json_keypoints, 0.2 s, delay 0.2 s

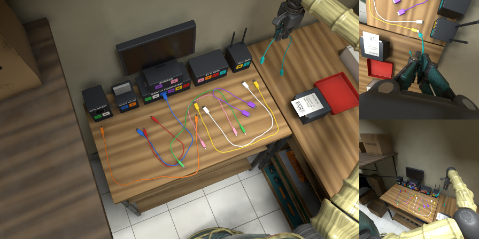R 803 -514 276, -2 1 -100, 100 -3 -2, 4. Camera 206 136 1320, 36 -13 -92, -36 -93 -1
{"arm": {"points": [804.8, -515.1, 395.7, 791.1, -513.8, 275.9, 814.6, -514.4, 275.5]}}

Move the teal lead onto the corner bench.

{"arm": {"points": [836.1, -578.7, 342.8, 825.2, -578.5, 222.9, 845.2, -579.0, 222.8]}}
